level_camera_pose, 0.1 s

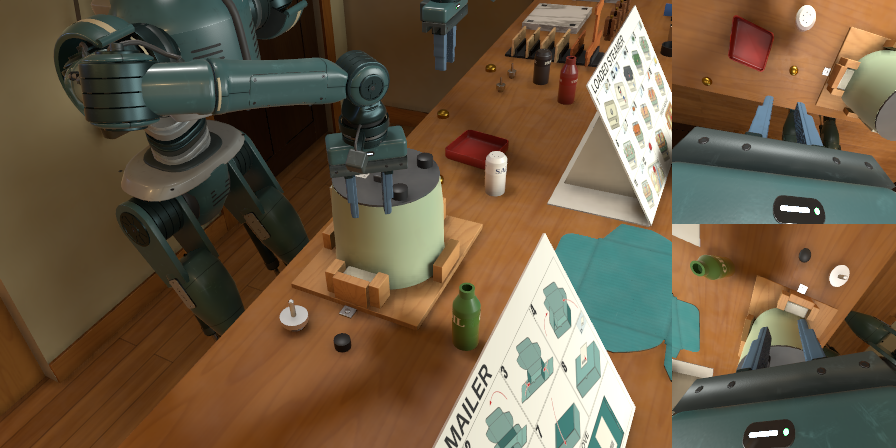R -2 559 786, 0 100 1, -100 0 -7, 38. L 164 506 1183, -1 100 1, -50 1 -86, 30. Base. Camera 761, -6 60 80, 100 10 0
R500640447500600501400500493038 L541626546499600501450501414030 B500500500

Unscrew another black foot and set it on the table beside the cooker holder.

R507633456500600500407500536038
